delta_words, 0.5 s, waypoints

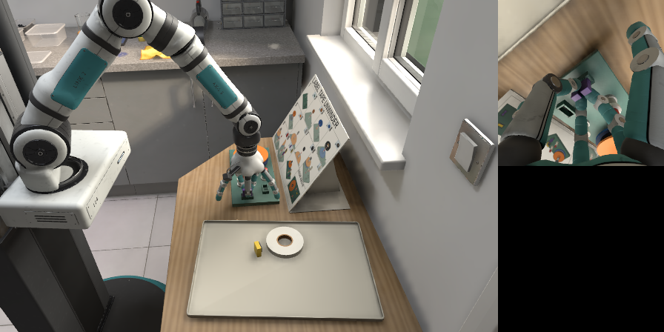R -20 773 892, -1 100 0, -3 0 100, 11, tips 0 -14 146, 89 -29 145, 7 10 147, -8 11 147, -89 -29 145. Base. Camera 820, -1 60 80, 100 2 0

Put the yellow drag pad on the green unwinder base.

R right 0 open 21t500490500i520493487m507509499r494508499l480494487 B500500500
